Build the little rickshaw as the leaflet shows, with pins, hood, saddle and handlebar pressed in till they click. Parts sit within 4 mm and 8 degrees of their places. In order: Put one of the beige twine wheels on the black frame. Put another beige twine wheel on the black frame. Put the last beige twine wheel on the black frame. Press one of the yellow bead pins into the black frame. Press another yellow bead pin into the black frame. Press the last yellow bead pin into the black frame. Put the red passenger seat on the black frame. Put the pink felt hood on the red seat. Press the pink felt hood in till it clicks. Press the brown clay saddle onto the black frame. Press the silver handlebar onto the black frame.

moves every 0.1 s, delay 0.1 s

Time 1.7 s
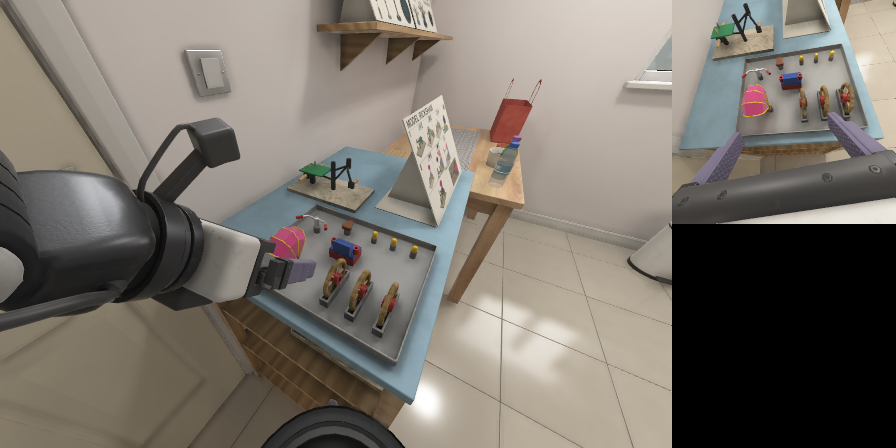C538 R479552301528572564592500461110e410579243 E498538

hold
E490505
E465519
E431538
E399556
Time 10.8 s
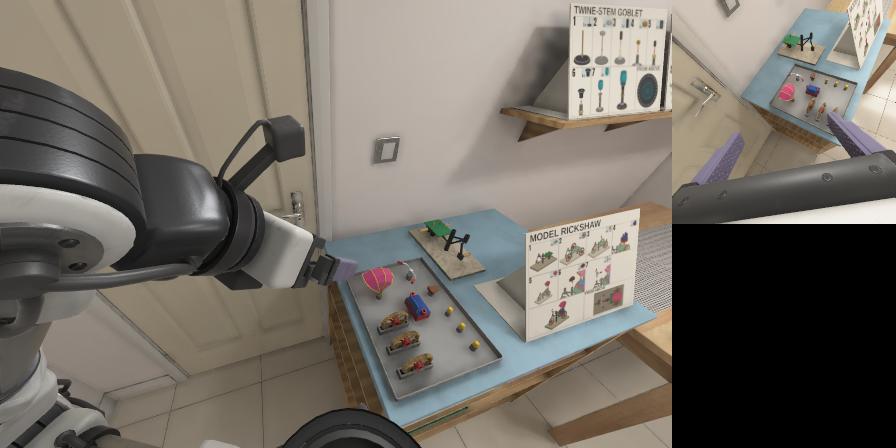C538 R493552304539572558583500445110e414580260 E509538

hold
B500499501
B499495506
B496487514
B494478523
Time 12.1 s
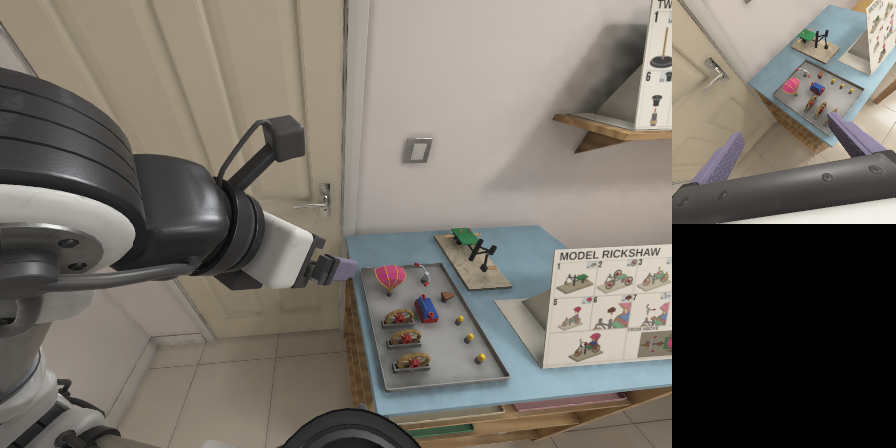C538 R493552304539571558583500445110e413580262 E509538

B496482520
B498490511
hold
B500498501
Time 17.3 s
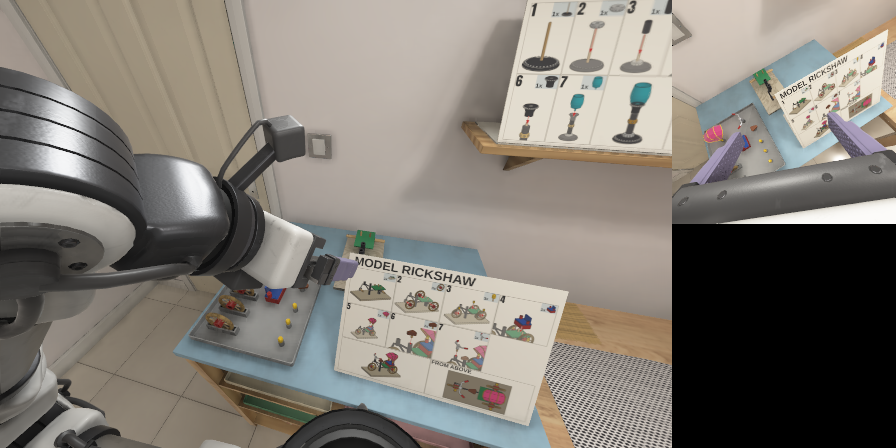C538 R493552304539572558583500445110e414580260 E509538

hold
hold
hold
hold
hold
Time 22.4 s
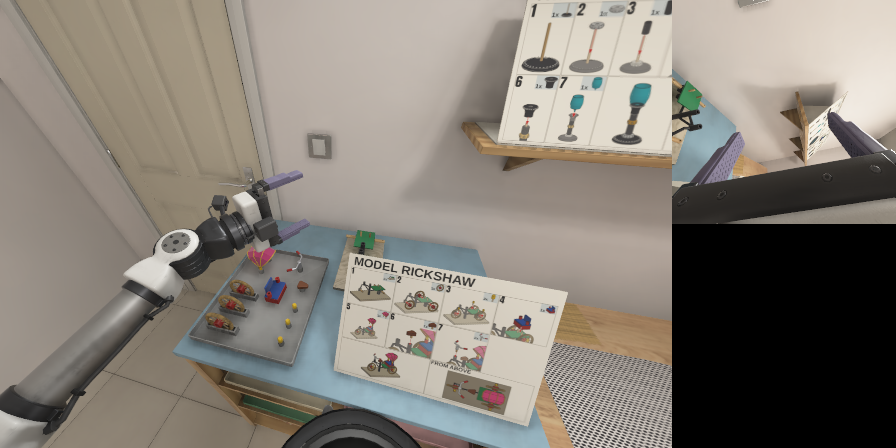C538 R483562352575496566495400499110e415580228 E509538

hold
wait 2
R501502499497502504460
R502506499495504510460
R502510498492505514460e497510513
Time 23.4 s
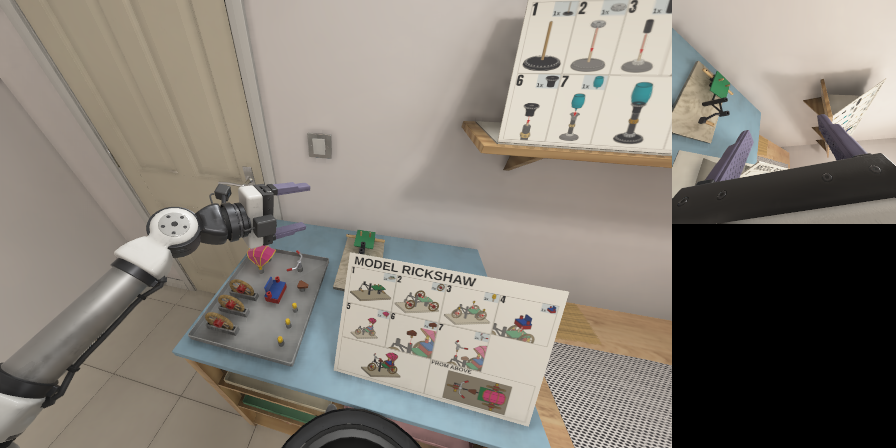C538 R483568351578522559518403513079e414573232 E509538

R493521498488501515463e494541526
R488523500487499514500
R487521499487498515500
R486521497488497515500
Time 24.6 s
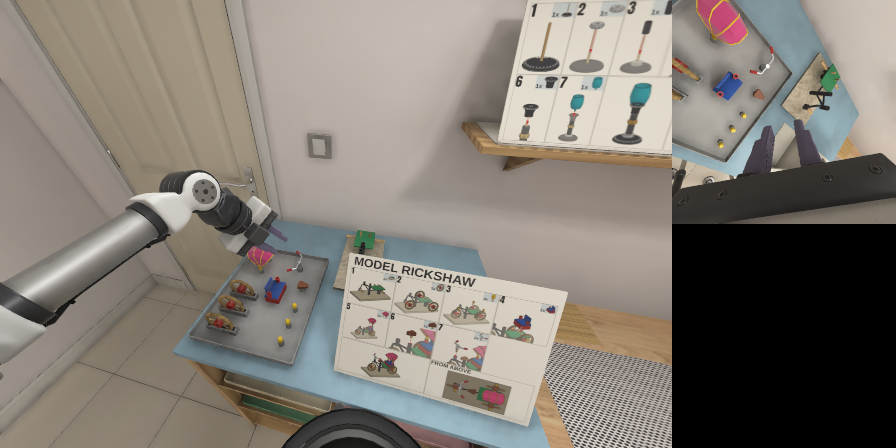C538 R464594349536586536560449562027e417552242 E509538

R475517500492490515500e502494511
R474517500493489515500e500500512
R475516500494489515500e498506514
R475515500495489515500e499504513
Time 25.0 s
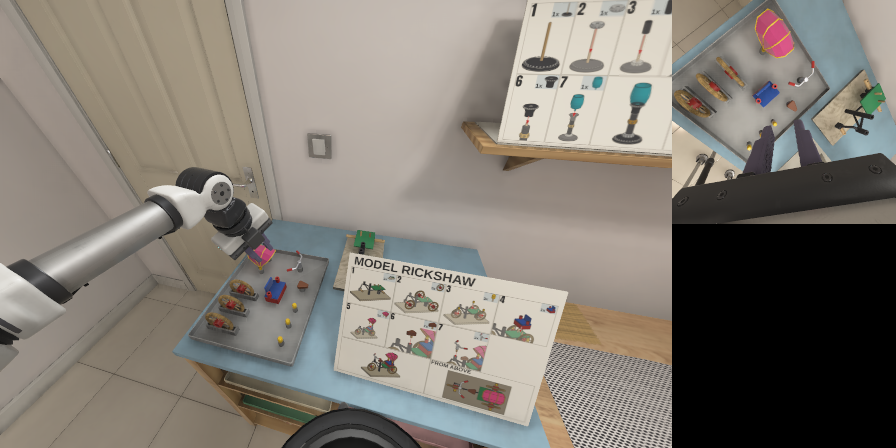C538 R453601349512595528559470575027e418549247 E509538

R476515501495488515500e500502515
R477515501496488515500e502497514
R479516502498488515500e501501515
R480516502499488516500e500505516
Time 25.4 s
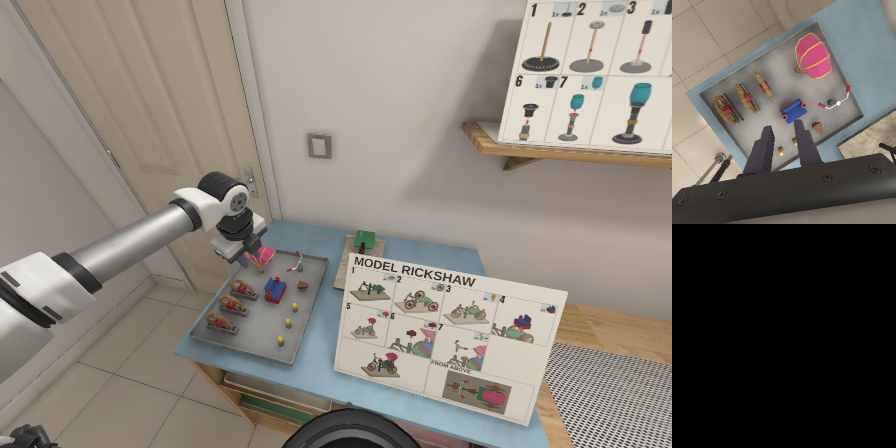C538 R443608349488597521550488586027e418550253 E509538

R482517502499489516500e502501519
R485518503500489516500e504496520
R488520503502489516500e503503522
R493523504503490516500e501514526
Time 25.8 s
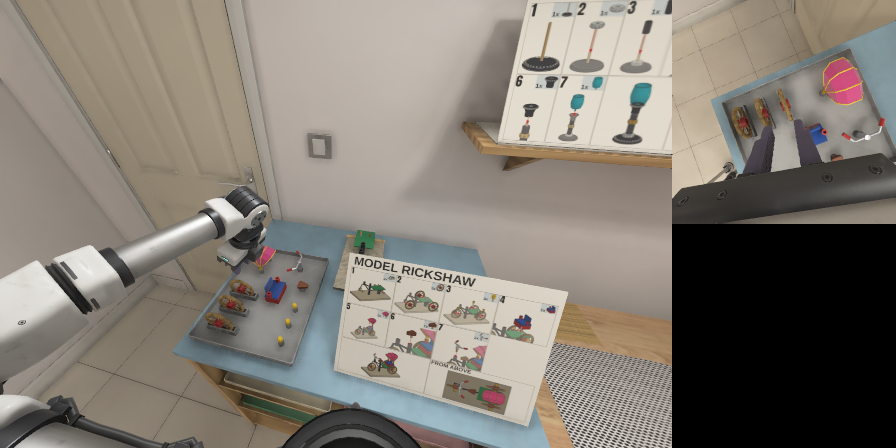C538 R436615349463592516536499593027e419550260 E509538

R498524504504491516500e501516527
R502521504504494513500e504509525
R505516502503496509500
R503508501502498505500
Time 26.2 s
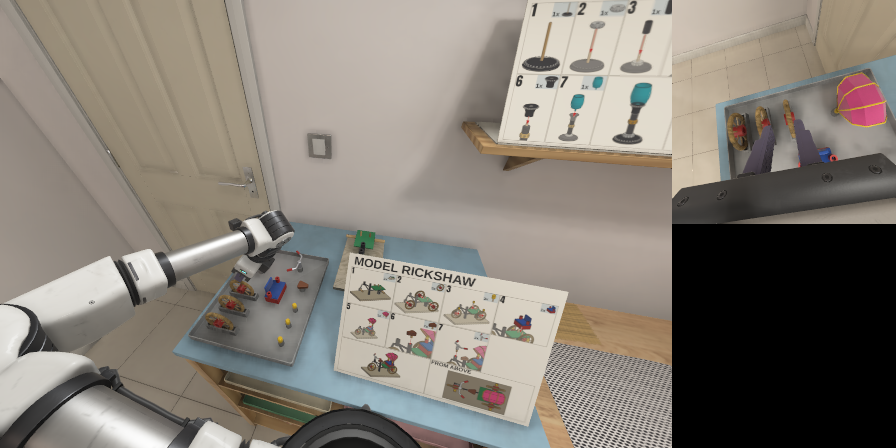C538 R434624351442581514524501597027e420555270 E509538

R501503500
hold
hold
R497507503
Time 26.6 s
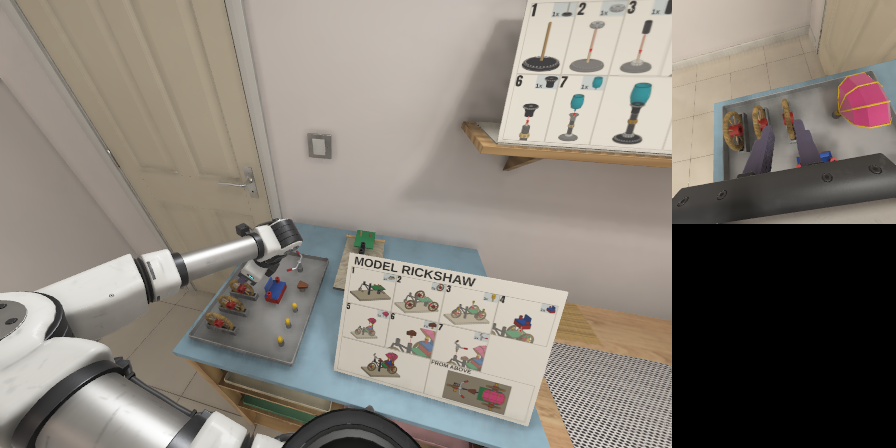C538 R435626351438578514522500597027e420556273 E509538

R492515506
R486522508500499499500
R482525507
R484521505
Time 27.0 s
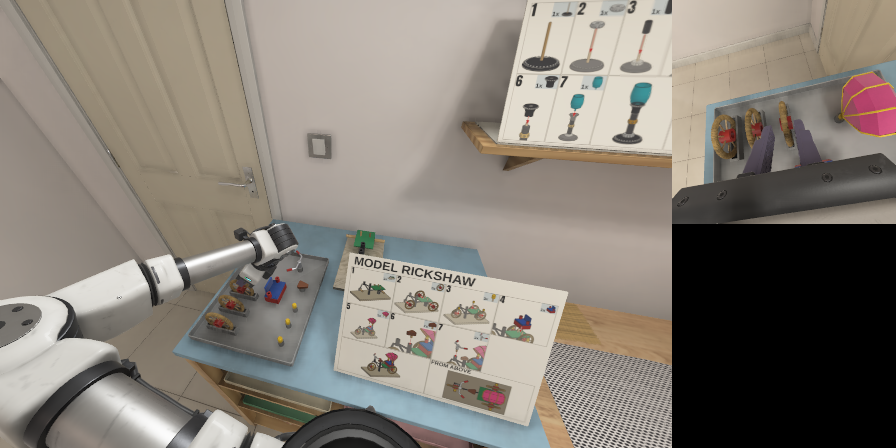C538 R431633354439578513521500598027e420559274 E509538

R488515502
R494507501
hold
hold
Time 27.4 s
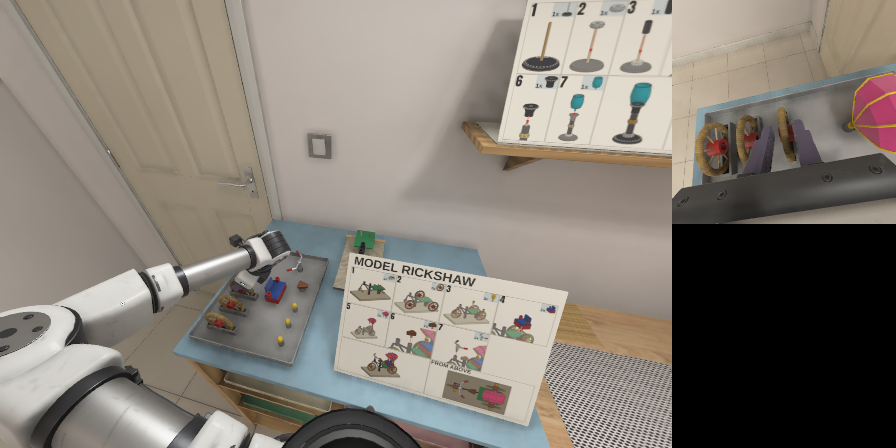C538 R426639354439578513522500598027e419563274 E509538

R500500500500500500473
hold
hold
hold
hold
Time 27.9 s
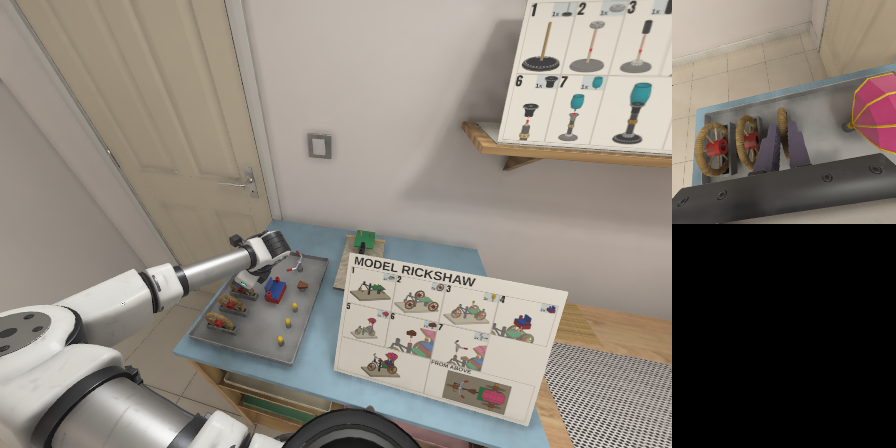C538 R426639354439578513522500598010e419563274 E509538

hold
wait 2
R500492500
R501483500
R502473501500501500500
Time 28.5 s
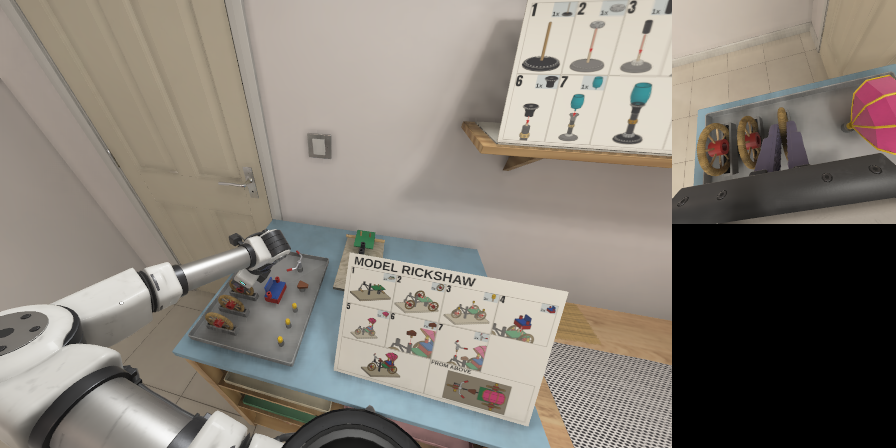C538 R426636354439578514522500598009e419562274 E509538

R506469504499503500500
R515470512499509500500
R525475520500515501500
R531482525500518501500
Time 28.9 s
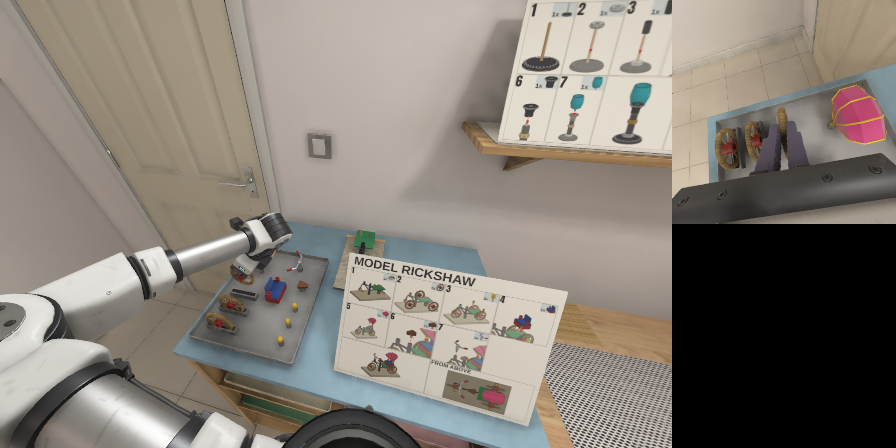C538 R431625358441578518530501595009e420556273 E509538

R532487527500519500500
R533492527500520500500
R534494527501520500500
R535496527501520500500
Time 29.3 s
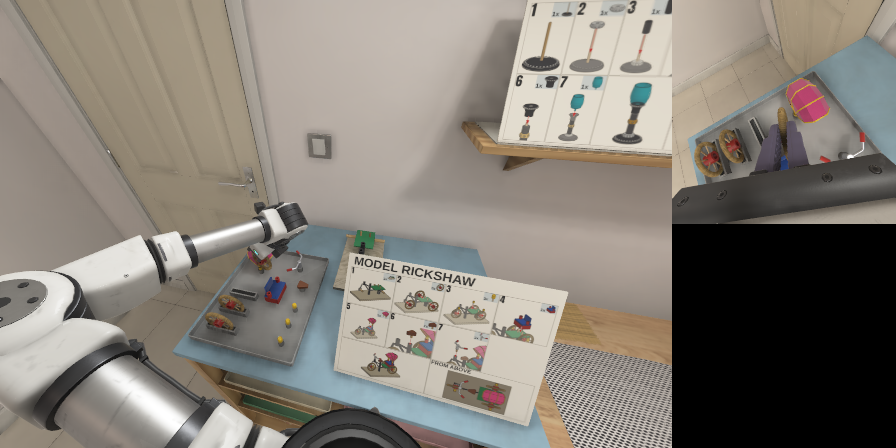C538 R444620369447578534555501583009e423554278 E509538

R535497527500520500500
R534499526500520500500
R535499526500520500500
R535501526500519500500
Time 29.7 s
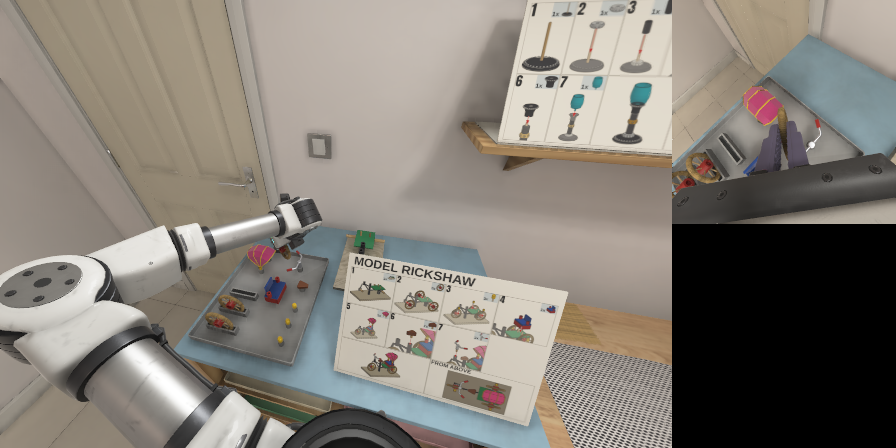C538 R458619380459578547576501565009e425554284 E509538

R536502526500519499500
R535503526500520499500
R535503525501520500500
R535505525501520500500
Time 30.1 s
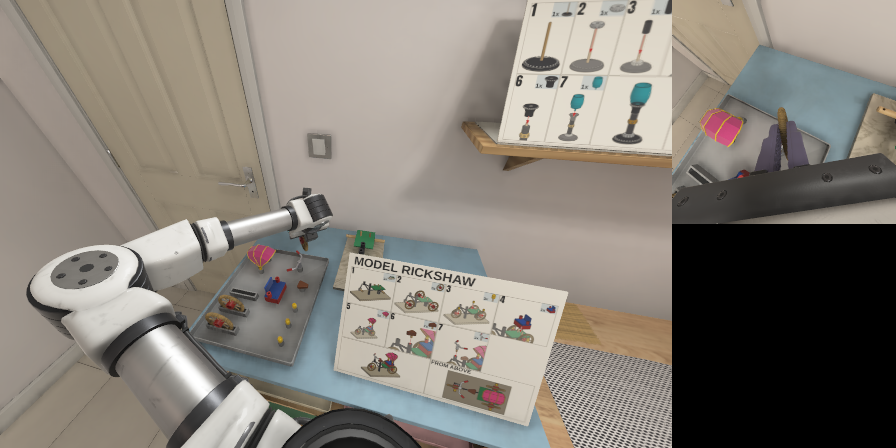C538 R473620391474578557591500541009e429557292 E509538

R535507524501520500500e510506517
R535508524500519500500e511507518
R534508524500519500500
R534511524500520500500
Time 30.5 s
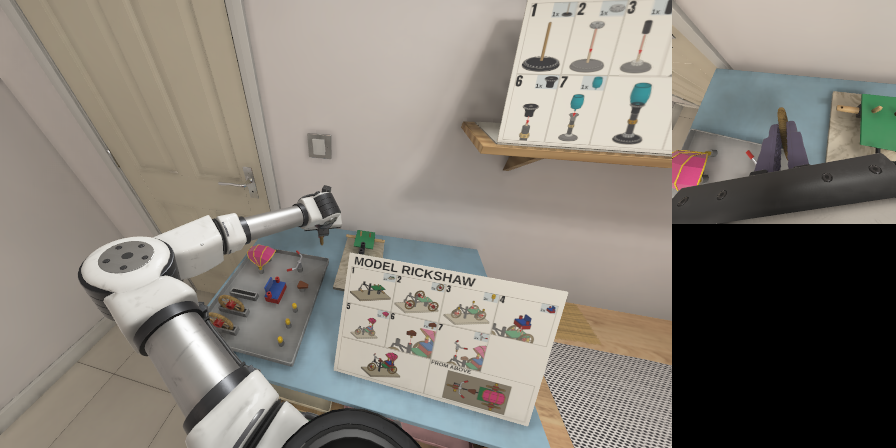C538 R487622402491578562599500514009e433560299 E509538

R533513523501520500500
R532518521501519500500
R529521518500517500500
R520522513500512500500
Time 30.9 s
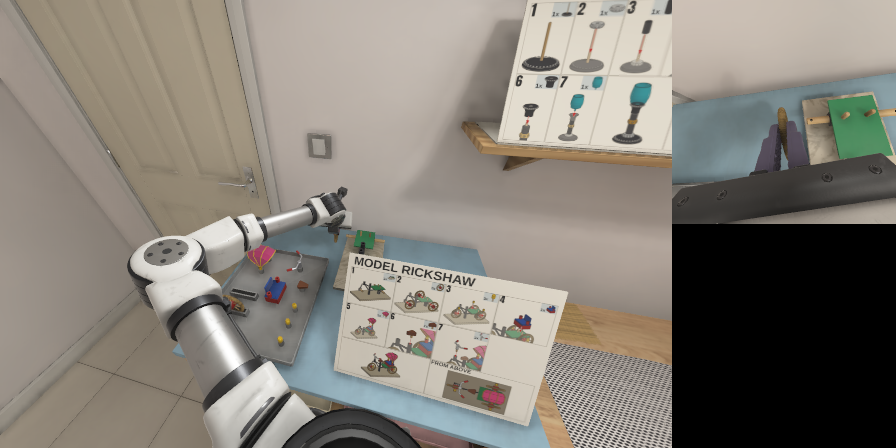C538 R501629411508578562599501486009e438567307 E509538

R510519507500506500500
R503511502
R501503500
hold
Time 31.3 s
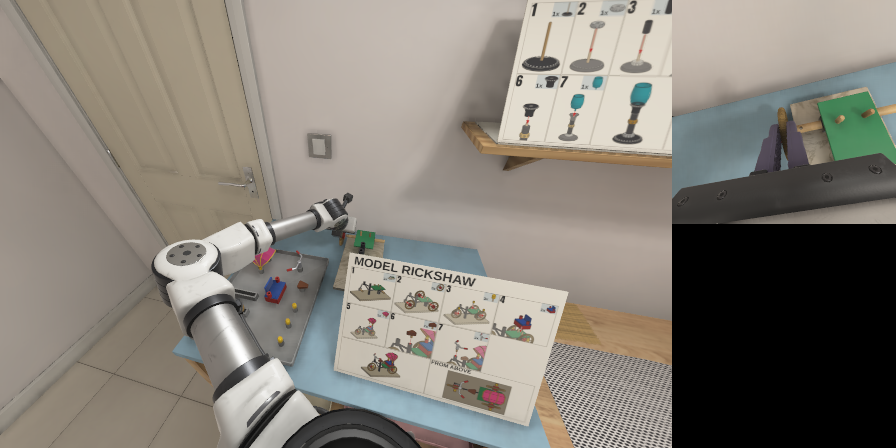C538 R505635414514578561597500478009e441572311 E509538

hold
R502500501500500499500
R505499502
R508499501500500499500
R510500498
R514500496
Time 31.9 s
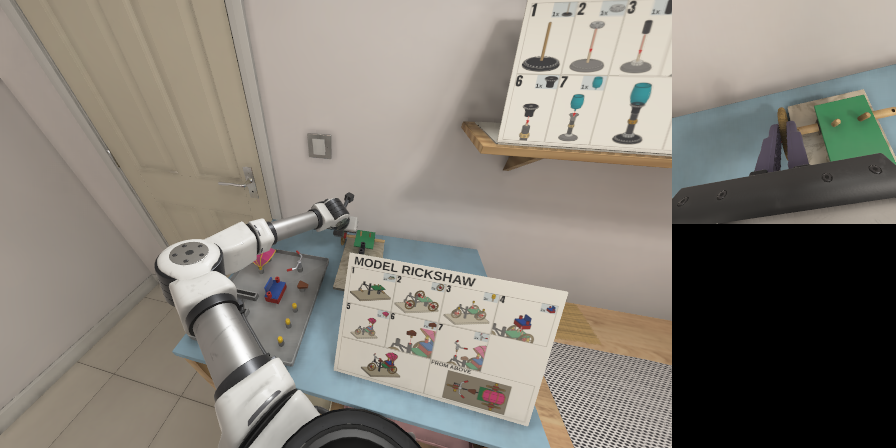C538 R507635414515578561597499478009e441572311 E509538

R517500496
R517500496
R514500497
R508500498
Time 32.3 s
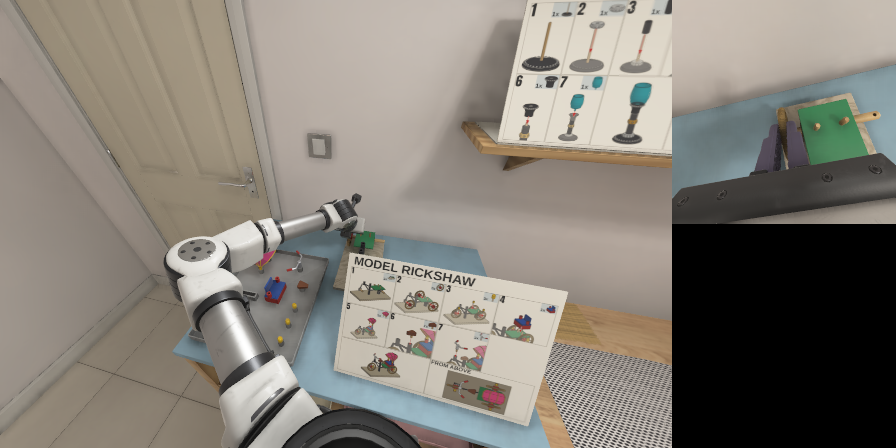C538 R513635413515578561598499478009e443572314 E509538

hold
hold
hold
R500500500500499500511
hold
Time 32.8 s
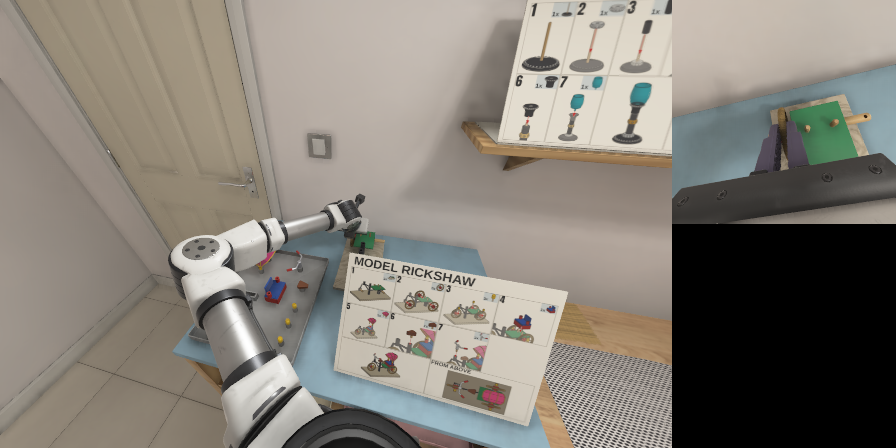C538 R515635412515578561598499478009e444573314 E509538

hold
hold
hold
hold
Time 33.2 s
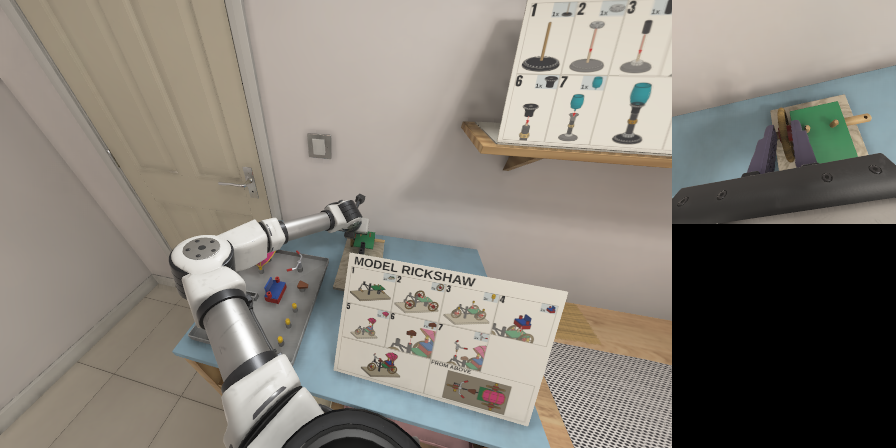C538 R515635412514578561598499479020e444573314 E509538

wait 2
R498494495500501500507
R497487489
R492483484499499500500e489485488
R487484480499497499500e487484485
